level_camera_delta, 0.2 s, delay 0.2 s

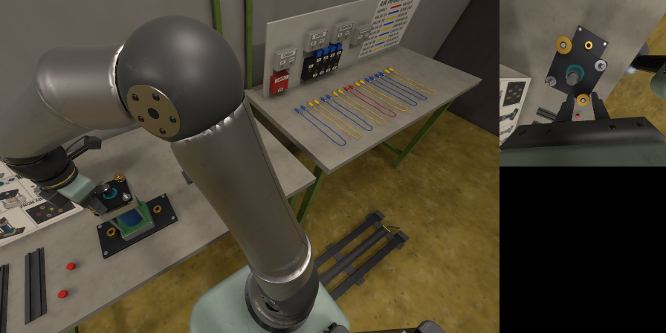R -377 474 255, 0 100 0, 91 0 -42, 32. Base. Camera 678, 0 78 63, 100 0 0

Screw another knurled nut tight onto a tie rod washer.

R500500500500393500500 B500500500
